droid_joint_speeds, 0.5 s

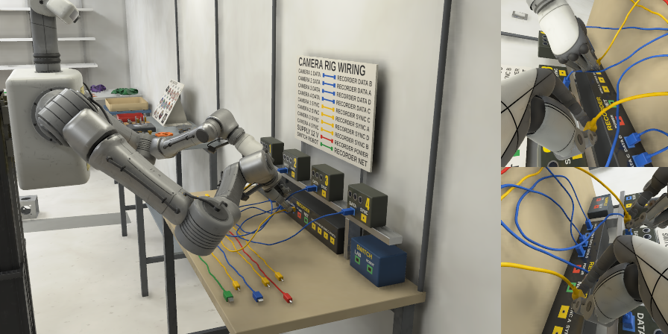R joints 40 38 -52 106 30 -49 -22, 704 -87 111, 63 -12 -77, 19 98 1, 0, tips 17 39 134, 17 62 135, 7 48 67, -11 47 60. L joints 40 32 -40 110 37 -63 -33, 704 74 176, 63 9 -77, -15 99 -1, 0, tips 17 -39 133, 17 -63 135, 7 -48 68, -11 -47 60. Torso joints 821. Base. Camera 57 -1441 652, 35 90 -27, 93 -36 0

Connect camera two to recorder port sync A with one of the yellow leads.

[0.15, -0.03, -0.21, -0.48, 0.49, 0.50, -0.51, 1.00, 0.000, 0.000, 0.000, 0.000, -0.003, 0.000, 0.000, 0.000, 0.000, 0.000, 0.000, 0.000, 0.16, 0.04, -0.01, -0.31, 0.42, 0.23, -0.39, 1.00, 0.000, 0.000, 0.000, 0.000, 0.000, 0.000, 0.000, 0.000, 0.000, 0.000, 0.000, 0.000, 0.000, 0.000, 0.000, 0.000]
